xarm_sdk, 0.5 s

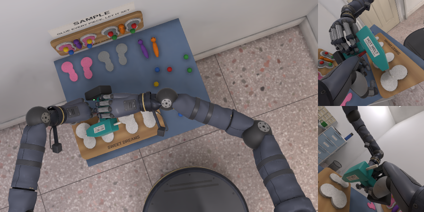R 502 301 907, 13 71 -69, -15 71 69, 22, tips 16 26 125, 22 64 125, 5 63 125, -12 62 122, -28 60 109. L 498 377 836, 0 0 -100, -22 97 0, 18, tips 17 -23 107, 17 -69 108, 6 -43 74, -10 -40 66, -21 -39 60. Base. Camera 318 136 2164, 14 -2 -99, -13 -99 0
right.set_servo_cartesian([501.8, 300.9, 906.7, 135.1, 11.2, -179.1])
right.set_gripper_position(195)
right.move_thumb(16.3, 26.3, 124.5)
right.move_index(21.9, 63.7, 125.4)
right.move_middle(4.6, 62.9, 125.0)
right.move_ring(-12.0, 61.5, 121.8)
right.move_little(-27.7, 60.1, 108.7)
left.set_servo_cartesian([497.7, 376.9, 835.8, 180.0, -0.1, -167.0])
left.set_gripper_position(160)
left.move_thumb(16.7, -23.2, 106.7)
left.move_index(16.9, -69.2, 108.0)
left.move_middle(6.4, -43.4, 74.0)
left.move_ring(-9.9, -40.2, 66.0)
left.move_little(-21.4, -38.9, 59.6)
base.move(0.0, 0.0, 0.0)

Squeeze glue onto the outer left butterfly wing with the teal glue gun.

right.set_servo_cartesian([510.8, 245.6, 938.6, 135.1, 11.3, -179.0])
right.set_gripper_position(61)
right.move_thumb(15.4, 60.3, 111.5)
right.move_index(20.9, 48.7, 120.3)
right.move_middle(4.4, 54.6, 121.0)
right.move_ring(-12.3, 57.2, 119.8)
right.move_little(-26.3, 58.5, 108.0)
left.set_servo_cartesian([524.2, 391.7, 830.9, 180.3, 4.3, -166.8])
left.set_gripper_position(186)
left.move_thumb(16.9, -23.3, 106.9)
left.move_index(16.4, -72.4, 107.7)
left.move_middle(6.4, -43.2, 73.8)
left.move_ring(-9.9, -40.2, 65.8)
left.move_little(-21.4, -39.5, 59.0)
